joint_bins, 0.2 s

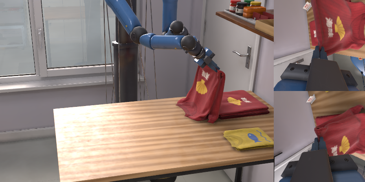R joints -24 37 62 39 -72 32, 635 174 285, 15 73 -67, -14 -66 -74, 6. L joints -24 -4 125 -41 -104 -26, 452 208 287, 42 51 -75, -39 -64 -66, 6. Torso joints 841. Base. Camera 2122 -1032 944, -82 41 -39, 44 90 1

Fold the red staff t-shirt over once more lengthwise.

128 127 130 128 127 129 12 127 128 128 127 128 128 12 128 128 128 128
